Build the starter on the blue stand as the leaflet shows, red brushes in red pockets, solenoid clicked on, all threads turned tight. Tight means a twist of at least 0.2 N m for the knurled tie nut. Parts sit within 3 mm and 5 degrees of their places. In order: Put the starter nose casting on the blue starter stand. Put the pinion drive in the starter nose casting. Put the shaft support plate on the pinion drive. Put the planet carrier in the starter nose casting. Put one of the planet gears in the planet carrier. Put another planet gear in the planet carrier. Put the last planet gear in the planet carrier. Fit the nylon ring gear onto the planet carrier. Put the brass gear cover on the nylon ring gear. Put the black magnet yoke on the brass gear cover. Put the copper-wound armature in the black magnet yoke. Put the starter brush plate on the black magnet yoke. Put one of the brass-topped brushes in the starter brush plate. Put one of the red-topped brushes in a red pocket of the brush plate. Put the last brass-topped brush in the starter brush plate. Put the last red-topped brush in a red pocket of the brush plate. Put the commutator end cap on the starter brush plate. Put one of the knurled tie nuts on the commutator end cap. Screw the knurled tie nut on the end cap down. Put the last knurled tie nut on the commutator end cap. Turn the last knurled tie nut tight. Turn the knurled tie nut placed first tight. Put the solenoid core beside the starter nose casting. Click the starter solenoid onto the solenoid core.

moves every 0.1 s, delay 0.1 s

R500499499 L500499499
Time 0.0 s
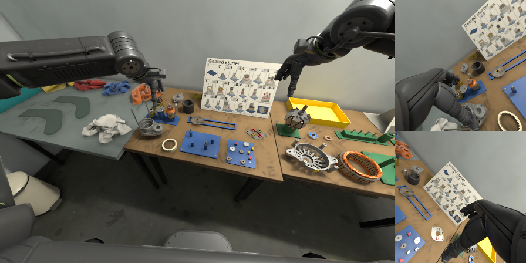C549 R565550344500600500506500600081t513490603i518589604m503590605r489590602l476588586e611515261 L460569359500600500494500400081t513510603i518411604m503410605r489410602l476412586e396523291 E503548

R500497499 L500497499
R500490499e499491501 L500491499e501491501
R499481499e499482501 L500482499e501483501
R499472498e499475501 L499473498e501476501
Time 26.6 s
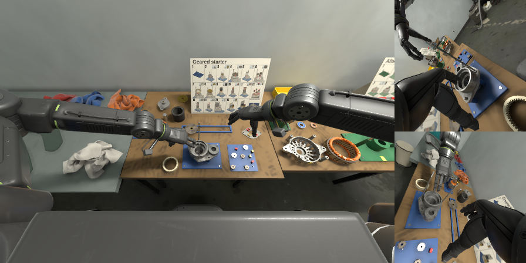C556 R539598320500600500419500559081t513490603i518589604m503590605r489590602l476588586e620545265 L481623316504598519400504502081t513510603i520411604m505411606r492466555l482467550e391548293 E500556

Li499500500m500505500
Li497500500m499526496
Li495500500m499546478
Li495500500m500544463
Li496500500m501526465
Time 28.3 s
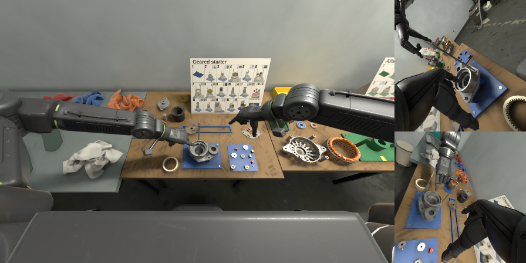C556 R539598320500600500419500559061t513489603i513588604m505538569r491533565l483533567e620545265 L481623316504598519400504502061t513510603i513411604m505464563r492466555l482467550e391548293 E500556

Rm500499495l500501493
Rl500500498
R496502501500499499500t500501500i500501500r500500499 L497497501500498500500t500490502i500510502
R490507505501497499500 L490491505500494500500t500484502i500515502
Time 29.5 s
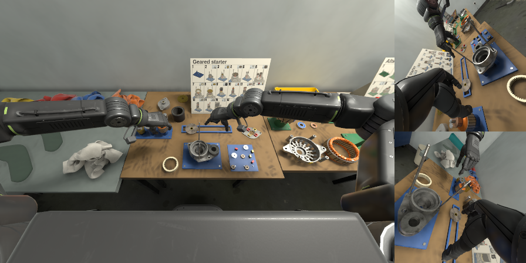C556 R517617336502600507406500534059t513490603i513589604m505536562r491533556l482533551e603551290 L459612329495598517408502462027t513488604i513433606m505463562r492466556l482467550e380544279 E500556

R456536530506485499500e448522532 L456498524500479501500t500501500
R456536530505485499500 L456503524499478501500e494500489
R456536529505485499500 L457508524500478501500m500500499
R459535528506485499500 L459513523500478501500
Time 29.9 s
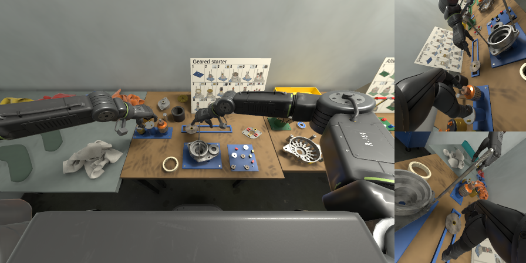C556 R501630347502599512401500515059t513490603i513589604m505536562r491533556l482533551e585559302 L443612338491599514421501439027t513488604i513434606m505463563r492466556l482467550e376545272 E500556

R466533522505488499500 L460518522500479501500
R478528514504493500500 L462521522500479501500
R490520507 L465525520500481501500
R498512502 L472533516500485501500
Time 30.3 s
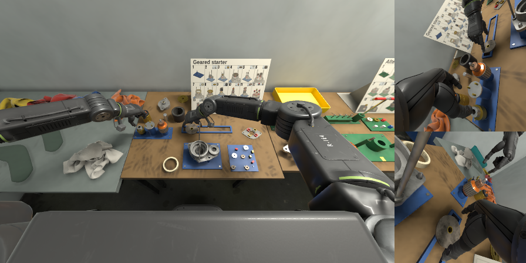C556 R490642355501599516400501502059t513490603i513589604m505536562r491533556l482533551e568570306 L429619347487599511439501420027t513488604i513434606m505463562r492466556l482467550e375547270 E500556

R500506500 L480535511500490501500
L489531506
R501501499 L496522502
L500513500
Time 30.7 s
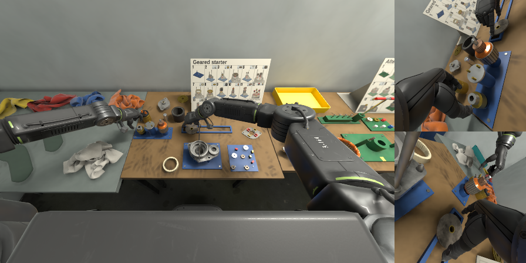C556 R490644356501598518400500502059t513490603i513589604m505536562r491533556l482533551e565573305 L421630351485599508449500414027t513488604i513434606m505463562r492466556l482467550e377551273 E500556

L501507499
hold
hold
hold
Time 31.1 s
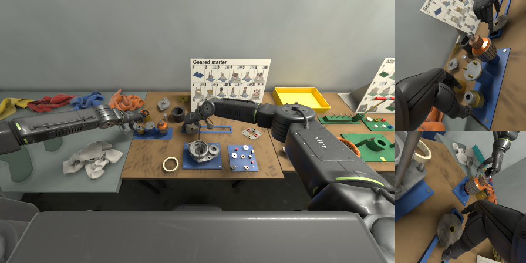C556 R490644356501598518400500502059t513490603i513589604m505536562r491533556l482533551e565573306 L421633351485599509449500414027t513488604i513434606m505463562r492466556l482467550e377553274 E500556

hold
R500499499500499500500
hold
L502499499
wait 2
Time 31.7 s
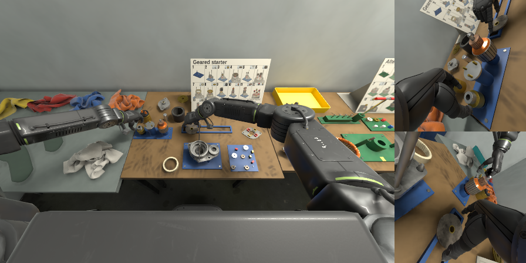C556 R490644356501598517400500501059t513490603i513589604m505536562r491533556l482533551e565573306 L421633351485599509449500414027t513488604i513434606m505463562r492466556l482467550e378553274 E500556

hold
L502504499
L502509499e504502507
L502512499
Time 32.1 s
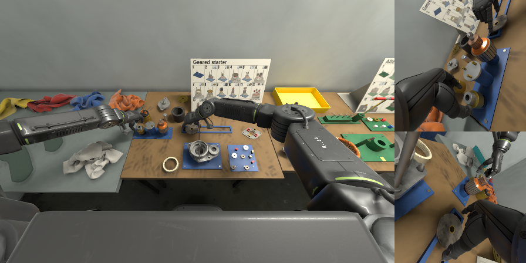C556 R489644356501598518400500501059t513490603i513589604m505536562r491533556l482533551e565573306 L422634351485599509449500414027t513488604i513434606m505463562r492466556l482467550e378553274 E500556

L502511500
L501507499
hold
R501499498
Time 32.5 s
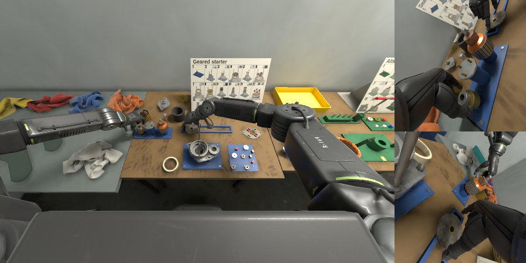C556 R489644356501598517400500501059t513490603i513589604m505536562r491533556l482533551e565573306 L422637351485599509449500414027t513488604i513434606m505463562r492466556l482467550e379554276 E500556

hold
hold
L501500499t500497500i500503500
L501501500t500491500i500508500
Lt500488500i500512500
